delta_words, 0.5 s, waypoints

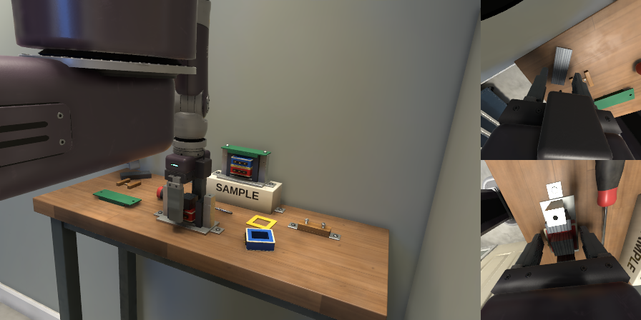R -92 288 630, 0 100 0, 42 0 91, 72. L -294 273 894, 11 99 8, 46 2 -89, 50. Base. Camera 323, 2 27 96, 100 -7 0

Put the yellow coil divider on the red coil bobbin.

R right 12 up 45 away 2 ccw 9 B500500500
